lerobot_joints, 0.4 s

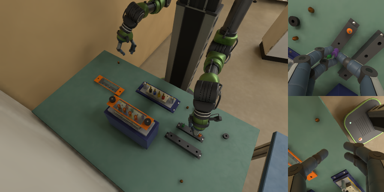R joints -5 -35 142 -23 -75 -144, 297 -241 127, 0 0 -100, -86 51 0, 30, tips 0 -24 146, 12 23 147, -12 23 147. L joints 7 2 108 -14 -79 -159, 497 295 89, -12 -2 -99, 86 49 -12, 0, tips 0 8 145, 12 -13 148, -12 -3 145. Torso joints 731. Base. Camera 825 255 763, -43 -31 -85, -56 83 -2
{"right_j1.pos": -5.5, "right_j2.pos": -34.6, "right_j3.pos": 142.2, "right_j4.pos": -23.0, "right_j5.pos": -74.7, "right_j6.pos": -144.4, "right_grip.pos": 24, "right_thumb_x.pos": 0.0, "right_thumb_y.pos": -23.8, "right_thumb_z.pos": 145.5, "right_index_x.pos": 11.5, "right_index_y.pos": 22.9, "right_index_z.pos": 147.0, "right_middle_x.pos": -11.5, "right_middle_y.pos": 23.2, "right_middle_z.pos": 146.9, "left_j1.pos": 6.7, "left_j2.pos": 1.8, "left_j3.pos": 107.9, "left_j4.pos": -14.2, "left_j5.pos": -79.5, "left_j6.pos": -159.2, "left_grip.pos": 0, "left_thumb_x.pos": 0.0, "left_thumb_y.pos": 8.4, "left_thumb_z.pos": 145.0, "left_index_x.pos": 11.5, "left_index_y.pos": -12.7, "left_index_z.pos": 147.7, "left_middle_x.pos": -11.5, "left_middle_y.pos": -3.0, "left_middle_z.pos": 144.7, "t1.pos": 731.0, "forward.pos": 0.0, "left.pos": 0.0, "turn_left.pos": 0.0}

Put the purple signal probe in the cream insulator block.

{"right_j1.pos": -5.5, "right_j2.pos": -34.6, "right_j3.pos": 142.2, "right_j4.pos": -23.0, "right_j5.pos": -74.7, "right_j6.pos": -144.4, "right_grip.pos": 24, "right_thumb_x.pos": 0.0, "right_thumb_y.pos": -24.5, "right_thumb_z.pos": 145.4, "right_index_x.pos": 11.5, "right_index_y.pos": 22.7, "right_index_z.pos": 147.0, "right_middle_x.pos": -11.5, "right_middle_y.pos": 24.0, "right_middle_z.pos": 146.8, "left_j1.pos": -4.2, "left_j2.pos": -2.3, "left_j3.pos": 119.5, "left_j4.pos": -19.0, "left_j5.pos": -89.4, "left_j6.pos": -152.2, "left_grip.pos": 0, "left_thumb_x.pos": 0.0, "left_thumb_y.pos": 2.1, "left_thumb_z.pos": 142.2, "left_index_x.pos": 11.5, "left_index_y.pos": -2.1, "left_index_z.pos": 143.9, "left_middle_x.pos": -11.5, "left_middle_y.pos": -3.0, "left_middle_z.pos": 144.7, "t1.pos": 731.0, "forward.pos": 0.0, "left.pos": 0.0, "turn_left.pos": 0.0}
